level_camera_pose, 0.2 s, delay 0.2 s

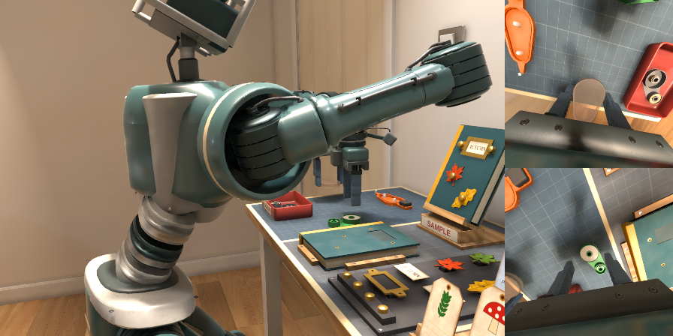R 216 269 930, 0 100 0, 3 0 -100, 57. L 196 270 1105, 0 100 0, -97 0 -24, 54. Base. Camera 331, -1 20 98, 100 5 0
R554567482500600500503500400057 L549568526500600500403500476054 B500500500

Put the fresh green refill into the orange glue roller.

R554576482500600500504500400057 L549567526500600500403500476045
